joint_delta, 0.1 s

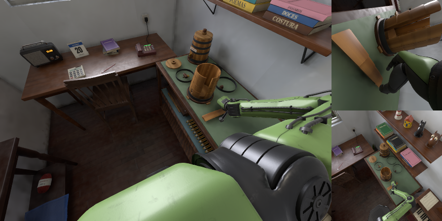R joints -49 85 107 -46 65, 343 -557 844, -8 -56 -82, 100 -6 -5, 33, tips 14 14 124, 15 80 125, 7 44 74, -10 40 66. Torso joints 727. Base. Camera 114 -29 1469, 50 -22 -84, -41 -91 0

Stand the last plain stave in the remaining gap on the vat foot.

R523464485528459494t501504500i500496500m500500499r500500500 B500500500
